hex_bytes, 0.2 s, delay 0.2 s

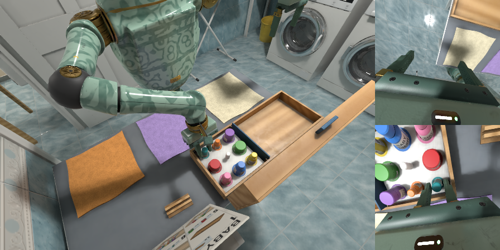R 14 562 288, 15 96 -22, -83 0 -55, 30. L 344 350 696, 0 100 0, -83 0 -56, 110. Base. Camera 1422, -7 81 58, 100 8 0

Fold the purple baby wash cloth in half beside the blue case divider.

7A786371E7D67C98E3AE5800800800800800800000800800800
